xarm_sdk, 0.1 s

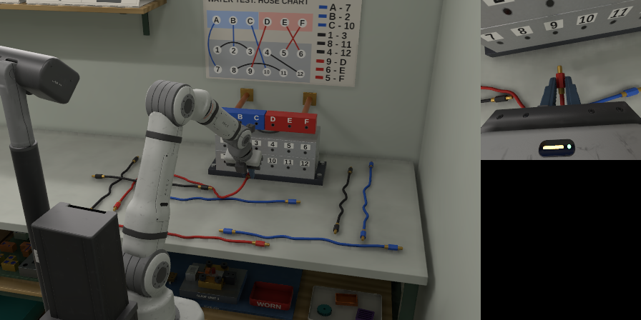R 649 -73 922, 53 1 -85, 2 -100 0, 15. Base. Camera -847 -581 1739, 85 30 -44, 33 -94 -1
arm.set_servo_cartesian([648.8, -73.4, 922.5, -179.9, -31.9, 1.3])
arm.set_gripper_position(114)
base.move(0.0, 0.0, 0.0)

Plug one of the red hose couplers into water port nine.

arm.set_servo_cartesian([656.5, -76.7, 915.2, -179.9, -31.9, 5.3])
arm.set_gripper_position(3)
base.move(0.2, 0.0, 0.0)
